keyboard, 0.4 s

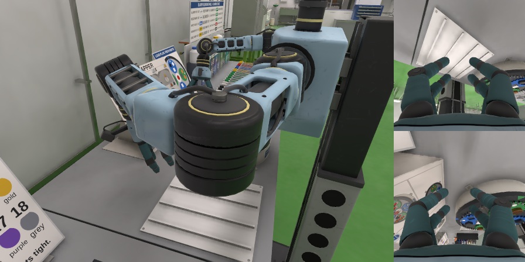R 22 397 1075, -8 94 -34, 98 0 -22, 38, tips 18 -27 131, 19 27 131, -19 27 131, -19 -27 131. L -78 347 510, 33 94 10, -30 0 96, 34, tips 19 25 131, 19 -25 131, -19 -25 131, -19 25 131. Base. Camera 503, 1 47 88, 100 -3 0

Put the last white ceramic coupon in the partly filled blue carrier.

R> a3 f27 w76 q14 x1 L> x1
